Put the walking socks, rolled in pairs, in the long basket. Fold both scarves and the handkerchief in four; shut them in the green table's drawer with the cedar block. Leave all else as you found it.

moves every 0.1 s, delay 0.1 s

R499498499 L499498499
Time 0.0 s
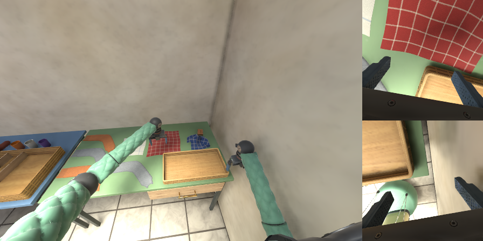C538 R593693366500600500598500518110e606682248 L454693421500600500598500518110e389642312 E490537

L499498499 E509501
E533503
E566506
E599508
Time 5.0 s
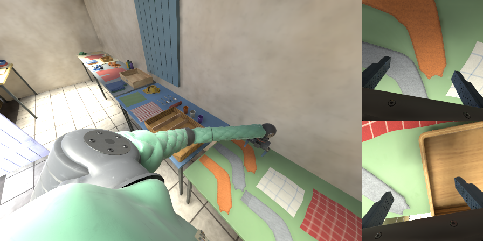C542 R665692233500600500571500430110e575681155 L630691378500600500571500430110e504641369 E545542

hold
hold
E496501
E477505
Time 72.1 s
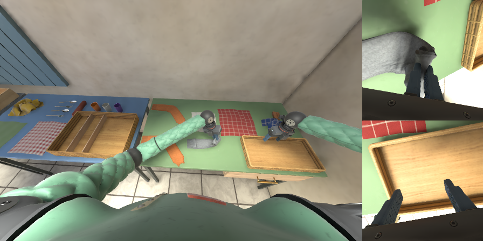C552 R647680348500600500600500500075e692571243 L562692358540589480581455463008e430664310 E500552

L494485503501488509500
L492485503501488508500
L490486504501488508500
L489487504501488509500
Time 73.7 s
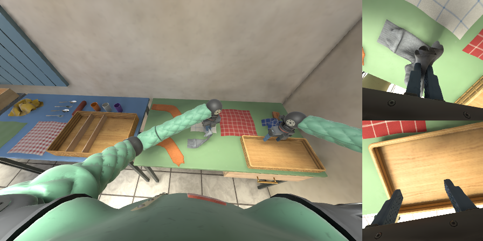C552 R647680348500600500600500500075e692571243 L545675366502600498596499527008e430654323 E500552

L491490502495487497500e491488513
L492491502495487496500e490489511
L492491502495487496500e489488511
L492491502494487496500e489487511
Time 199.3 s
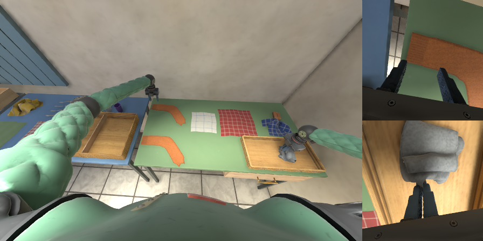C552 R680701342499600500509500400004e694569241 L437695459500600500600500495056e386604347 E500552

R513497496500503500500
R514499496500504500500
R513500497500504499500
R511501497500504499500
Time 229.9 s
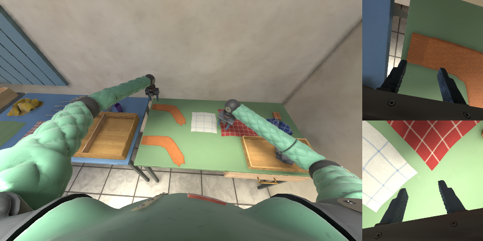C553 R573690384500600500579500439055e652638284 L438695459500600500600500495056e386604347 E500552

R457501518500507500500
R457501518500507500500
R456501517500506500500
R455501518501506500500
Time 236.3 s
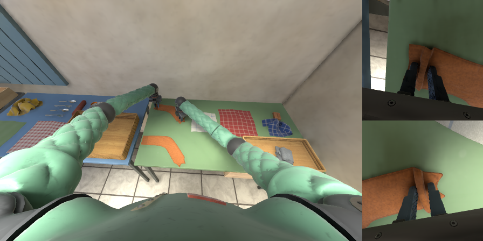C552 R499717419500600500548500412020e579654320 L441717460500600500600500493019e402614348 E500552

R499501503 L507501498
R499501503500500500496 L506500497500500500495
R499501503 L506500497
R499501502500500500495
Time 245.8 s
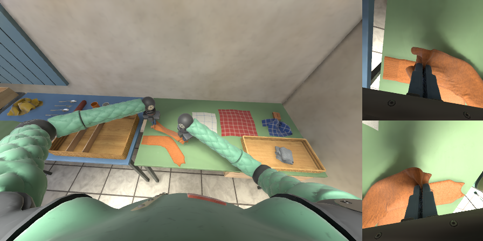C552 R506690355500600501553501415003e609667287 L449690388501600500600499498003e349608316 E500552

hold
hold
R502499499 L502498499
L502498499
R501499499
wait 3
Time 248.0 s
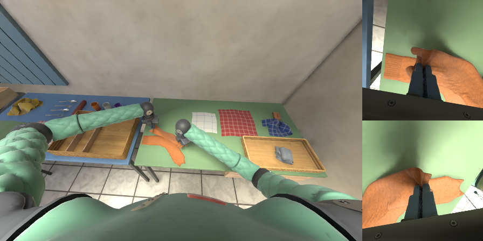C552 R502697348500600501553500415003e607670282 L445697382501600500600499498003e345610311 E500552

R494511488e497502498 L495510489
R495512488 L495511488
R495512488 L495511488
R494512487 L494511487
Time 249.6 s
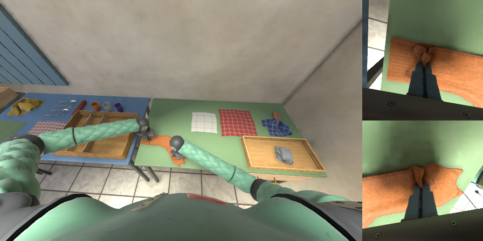C552 R494716334500600501553501415003e603675272 L437716368501600500600499498003e341614302 E500552

hold
R502501497500500500511 L498500499500500500511
R503502495500500500521 L496501500500500500521
R504501494 L494501499
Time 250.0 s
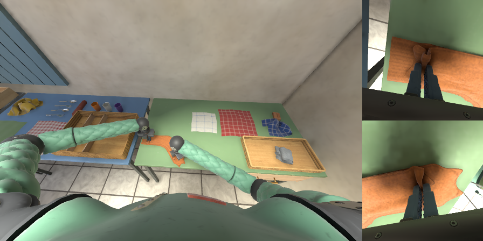C552 R494716334500600501553501415024e604675271 L436716369501600500600499498024e340614301 E500552

R505501494500500500510e504498502 L494500499500500501510
R505501494 L494500499
R505501494500500500511 L495500499500500500510
R505501494 L494499499
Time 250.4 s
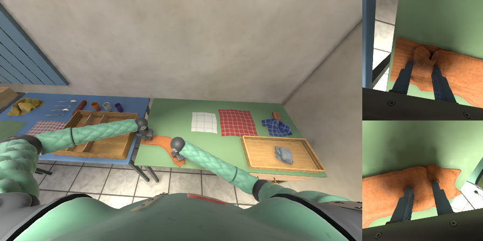C552 R495716332500600501553501415042e606674271 L434716369500600500600500498042e340613301 E500552

R505500494500500500510 L495499499500500500510
R505500494 L495500499
R504500495 L495499499
R503500496
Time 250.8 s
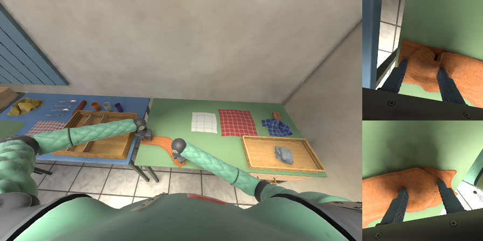C552 R497716330500600501553501415054e608674269 L432716369501600500600499498054e338612299 E500552

hold
R501497498 L500496499
R501492499 L500491499
R501483499 L500482500
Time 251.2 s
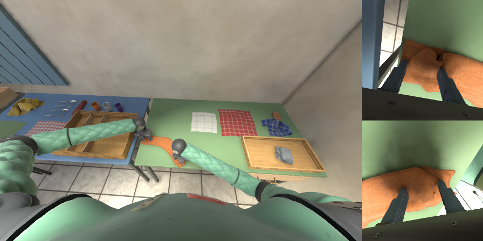C552 R497715329500600501553501415054e608674269 L431715368501600500600499498054e337611299 E500552

R501476499 L501475500
R501472499 L501472499
R501472499e497498512 L502472498e496489503
R501482499 L501482499e498492504
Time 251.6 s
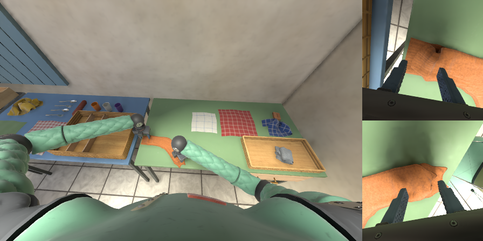C552 R497706329500600501553501415054e607674270 L431706369500600500600500498054e335608298 E500552

hold
L501499499
hold
hold
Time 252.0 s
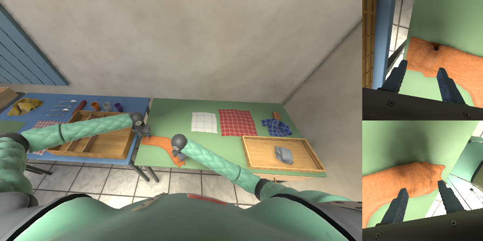C552 R497703329500600501553501415054e607673272 L431703368500600500600500498054e334606299 E500552

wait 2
R501499500500499500500
R502499501501498500500
R503499503502498500500e498500500
R503500505503497500500e498501498
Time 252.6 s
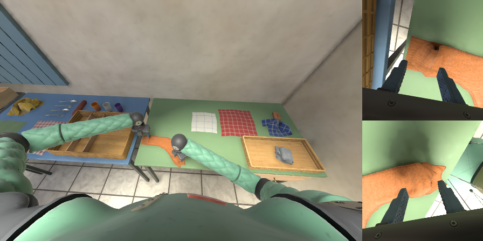C552 R498703330500600502555502417054e608673272 L431703368500600500600500498054e334606299 E500552

R503500506504496501500e499501499
R504500508505495501500e501501499
R506500510506494500500e500501498
R507499512507493499500e500500497
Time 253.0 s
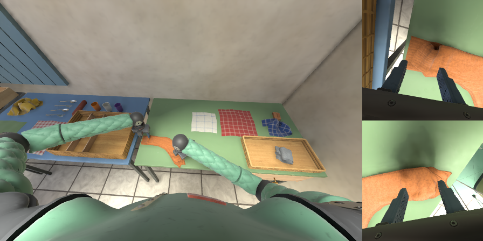C552 R499703334499600509561507421054e609673270 L431703369500600500600500498054e334606299 E500552

R508499513507493499500e501500497
R509499513508492499500e502500496
R510499515509490498500e502501495
R511498517510489497500e502500494
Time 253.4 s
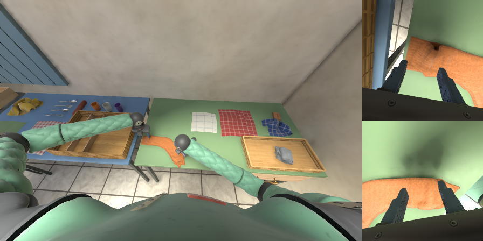C552 R503703340499598520571515431054e610673267 L431703368500600500600500498054e334606299 E500552

R512497519511489496500e503500494
R514496519512488495500e504500493
R515495519512487494500e504501492
R517494521513485492500e504500492
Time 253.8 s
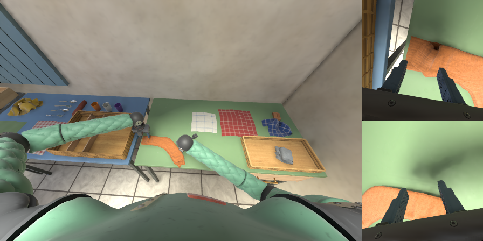C552 R508702349501593536583519448054e613673263 L431703369500600500600500498054e334606299 E500552

R518492522513485490500e504500492
R520490522514484489500e504500491
R521488522514484487500e505500490
R522486522515484485500e505499490
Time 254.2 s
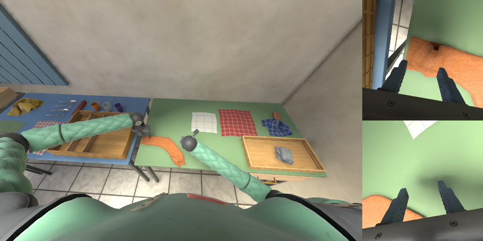C552 R516699359505584554595512472054e616673258 L431703369500600500600500498054e334606299 E500552

R523484521515483483500e505499489
R524483520514484481500e506500489
R524481519515484478500e506499489
R525479518515483475500e506498488
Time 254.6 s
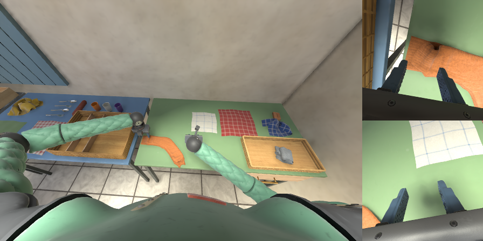C552 R526692368511568573599487497054e619672252 L431703369500600500600500498054e334606299 E500552

R525477516514484474500e506498488
R525475515514485471500e506499488
R525473513514485468500e506498488
R524471511513486466500e507498487
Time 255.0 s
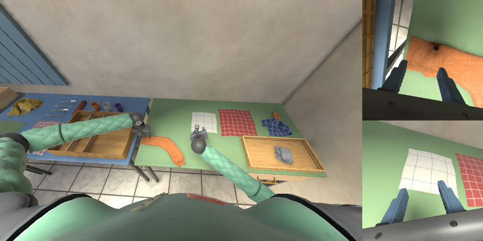C552 R536682375516546587584447512054e623671246 L431703369500600500600500498054e334606299 E500552

R523470508512487464500e507497487
R521469506512488463500e507497487
R520468504512489461500e508497486
R518468502512491459500e507497487
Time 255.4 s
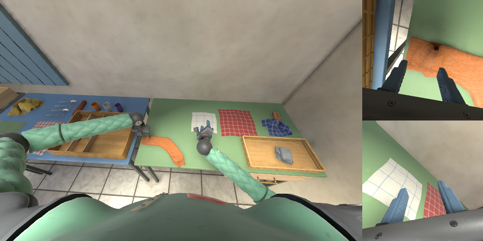C552 R545669378517520596540409512054e627670239 L431703369500600500600500498054e334606299 E500552

R515470499511492458500e507496487
R513470497511494456500e507495487
R511471495511495455500e507495487
R509473493510497455500e507496488
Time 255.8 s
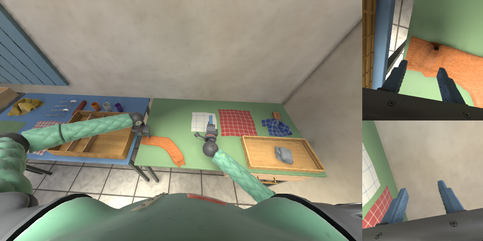C552 R550656378512494599476403497054e631667232 L431703369500600500600500498054e334606299 E500552

R506475491510499455500e508496488
R504476490511500454500e507495489
R502479489511501454500e507494489
R501482488511502454500e507494489
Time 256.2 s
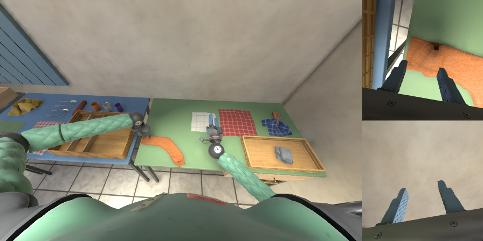C552 R551647374500475597420442485054e635664226 L431703369500600500600500498054e334606299 E500552

R500485488511503454500e508494489
R498488487511504454500e508494490
R497490487511504454500e507494490
R496493487512505455500e507494491
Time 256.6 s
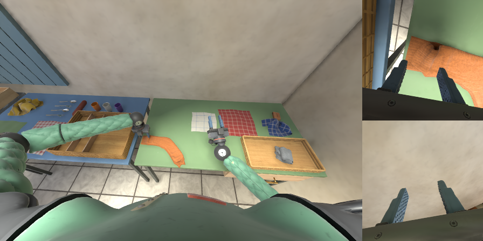C552 R550641369484465592401509486054e638661220 L431703369500600500600500498054e334606299 E500552

R497496487513505456500e508493492
R497499487513505456500e508493492
R497502488512506457500e507493492
R497503489512506459500e506493493
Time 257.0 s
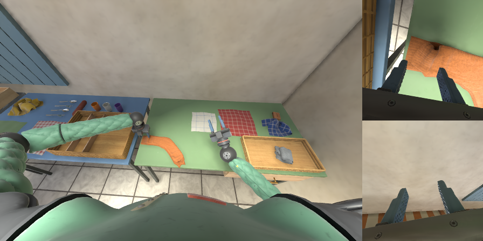C552 R548641364468465588427568501054e642658215 L430703369500600500600500498054e334606299 E500552

R498505489513505460500e507493494
R499507489513505461500e507493494
R501508491513504463500e507494495
R501509491512504464500e506494495
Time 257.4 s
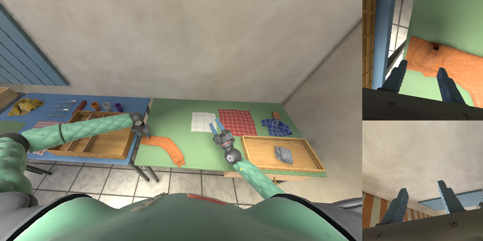C552 R548645360455471584478595521054e645654211 L430703369500600500600500498054e334606299 E500552

R502510492512504465500e505495495
R503510493512504467500e505494496
R504511493511503468500e505494496
R505510494511503470500e505495497
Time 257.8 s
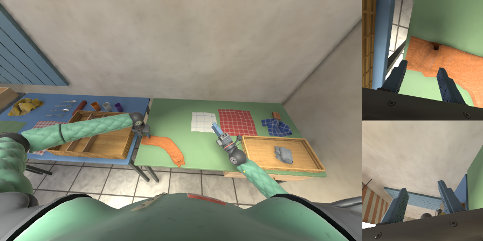C552 R549649358448480583522591536054e647652208 L430703369500600500600500498054e334606299 E500552

R505510495510502473500e505496498
R506510495509502474500e504496498
R507509496509502475500e504496498
R506509496509501477500
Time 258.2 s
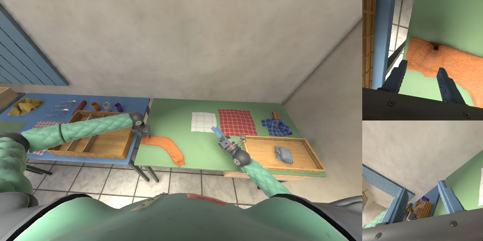C552 R551654356445490583556568546054e649649205 L430703369500600500600500498054e334606300 E500552

R506508496508501479500
R507507497506501481500
R506505497506501484500
R505505497505501486500
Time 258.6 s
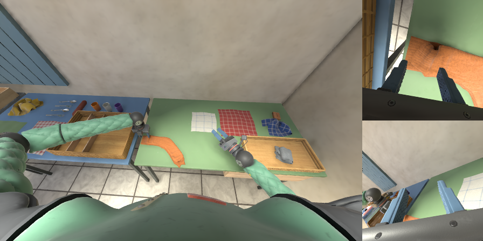C552 R554658355444498583576540552054e651647203 L430703369500600500600500498054e334606300 E500552

R505504498504501488500
R505503498504500489500
R504502498503500491500
R503502498502500494500
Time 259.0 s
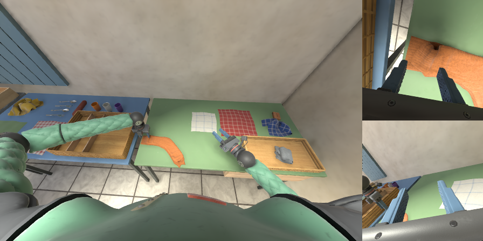C552 R555659355444502583581525554054e651646202 L430703369500600500600500498054e334606300 E500552

R501501499502500496500
hold
R500499499
hold
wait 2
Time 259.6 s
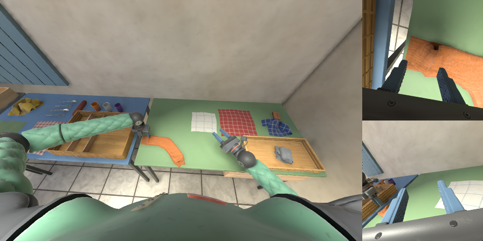C552 R556660355444503583582520554054e652645202 L430703369500600500600500498054e334606300 E500552

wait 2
R499498499
hold
R500499499
hold
R500499499500500500516
L504498498501502500500
L510497496501504500500
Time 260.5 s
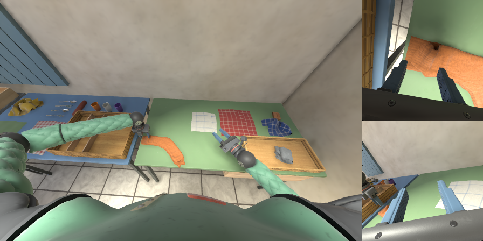C552 R556660355444503583582520554061e652646202 L430703369500600500600500498054e334606300 E500552

L516496494500508500500
L521496493500510500503
L526496491500512500500
L529497489500514500505
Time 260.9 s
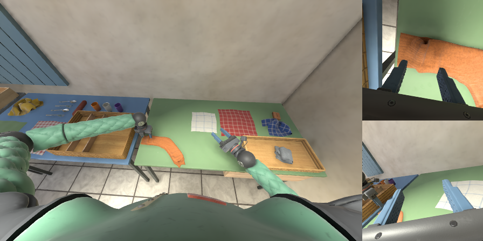C552 R555660355444503583582520554070e652646202 L438702367500600500599500485054e337608303 E500552

L529497488500515500500
L530498487500515500500e516506517
L530498486500514500500
L530497486500514500503
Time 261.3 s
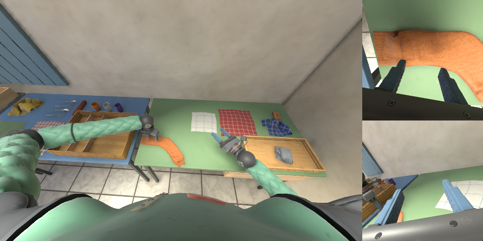C552 R555660355444503583582520554070e651646202 L450701362500600500593500464059e343611309 E500552

L529498486500515500500
L530499486501515500500
L531500484501514500500
L533500482500514500500e522508518
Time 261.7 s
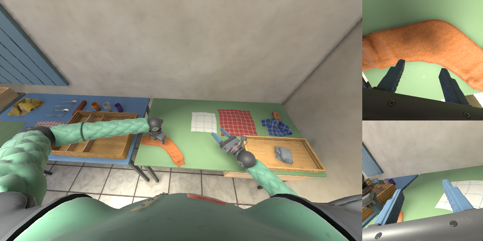C552 R555660355444503583582520554070e651646202 L463701356500600501583500445062e350615315 E500552

L534501480500513501500
L537503478500513501500
L538505477500514500500
L534506478501514500500
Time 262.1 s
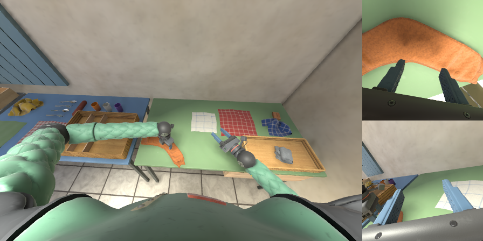C552 R555660355444503583582520554070e651646202 L479703348499600501571501429062e361620322 E500552

L528508482501513500500
L522510485500513500500
L511513492500510500500e514504508
L504517496500506500500e508504504
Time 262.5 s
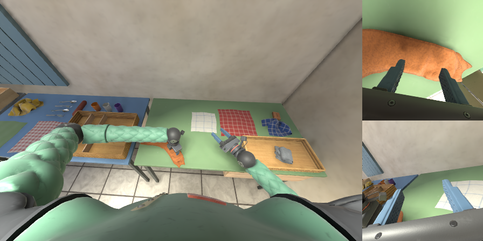C552 R555660355444503583582520554070e651646202 L490707341499600502556502417062e369624326 E500552

L499518499e505505499
L499516498e504506498
L499510499
hold
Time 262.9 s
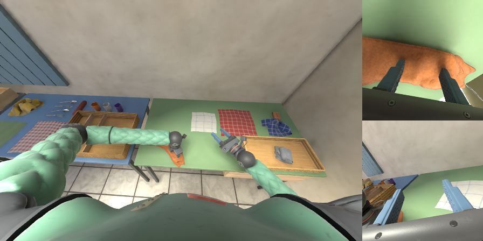C552 R555660355444503583582520554070e651646202 L490715340499600502553502415062e370627325 E500552

hold
hold
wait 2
L498499499
R498498499 L497499499
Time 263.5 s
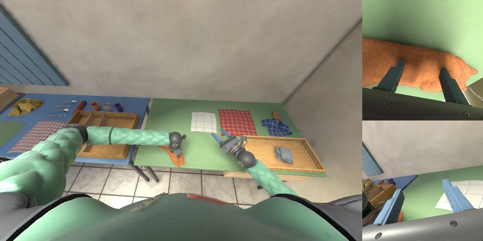C552 R555660355444503583582520554070e651646202 L490715341499600502553502415062e370626325 E500552

hold
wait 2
L499499500
L499500500
L499501499
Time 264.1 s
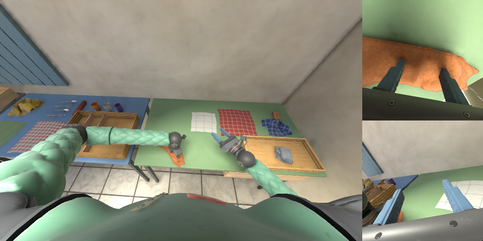C552 R555660355444503583582520554070e651646202 L490715341499600502553502415062e370626325 E500552

L499502499
L499502499
L499501499
L499501499
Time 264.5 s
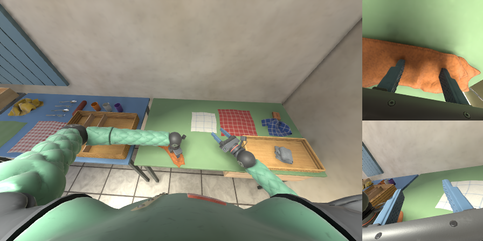C552 R555660355444503583582520554070e651646202 L490716341499600502553502415062e370627324 E500552

hold
hold
L499501499
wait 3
L499501500500500500493
L499501501
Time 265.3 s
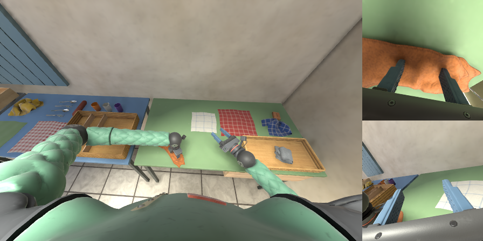C552 R555660355444503583582520554070e651646202 L490716341499600501553501415062e370627324 E500552

L498501502501500500490
L497501503501500500493
L496501503501500500490
L496501503
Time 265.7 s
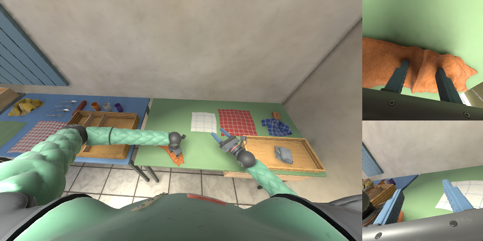C552 R555660355444503583582520554070e651646202 L489716342500600502553502415042e369627324 E500552

L496501503500500500492
L496502504
L496501503501500501493
L496501503
